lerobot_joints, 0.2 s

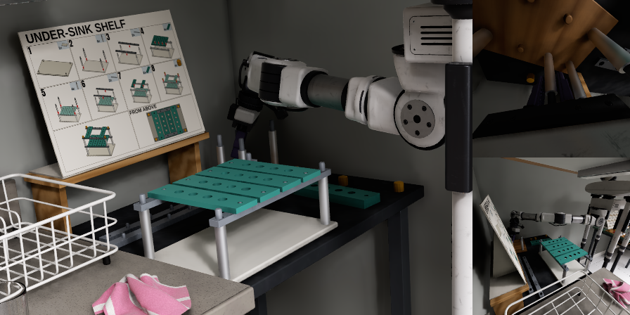R joints 5 95 100 45 100 83 99, 925 -274 940, 30 17 -94, -51 86 0, 24. Torso joints 662. Base. Camera -320 1098 1406, 65 -72 -25, -75 -65 -9
{"j1.pos": 4.7, "j2.pos": 94.7, "j3.pos": 99.9, "j4.pos": 45.0, "j5.pos": 99.8, "j6.pos": 82.8, "j7.pos": 98.7, "grip.pos": 22, "t1.pos": 662.0, "forward.pos": 0.0, "left.pos": 0.0, "turn_left.pos": 0.0}

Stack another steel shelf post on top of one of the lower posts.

{"j1.pos": 4.7, "j2.pos": 94.7, "j3.pos": 99.9, "j4.pos": 45.0, "j5.pos": 99.8, "j6.pos": 82.8, "j7.pos": 98.7, "grip.pos": 0, "t1.pos": 662.0, "forward.pos": 0.0, "left.pos": 0.0, "turn_left.pos": 0.0}
